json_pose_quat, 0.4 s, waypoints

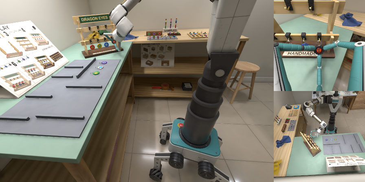R 690 -279 894, 67 -57 -47, -74 -50 -44, 28, tips 0 -20 165, 18 10 166, -18 10 166. Base. Camera 145 608 1143, 31 -75 -58, -93 -35 -5
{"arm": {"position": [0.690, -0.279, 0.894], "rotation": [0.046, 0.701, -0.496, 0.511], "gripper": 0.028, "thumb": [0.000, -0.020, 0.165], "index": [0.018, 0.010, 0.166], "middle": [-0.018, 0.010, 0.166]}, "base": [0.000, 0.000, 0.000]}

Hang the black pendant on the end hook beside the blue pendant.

{"arm": {"position": [0.702, -0.290, 0.880], "rotation": [0.051, 0.687, -0.483, 0.541], "gripper": 0.013, "thumb": [0.000, -0.012, 0.162], "index": [0.004, 0.005, 0.159], "middle": [-0.004, 0.003, 0.159]}}
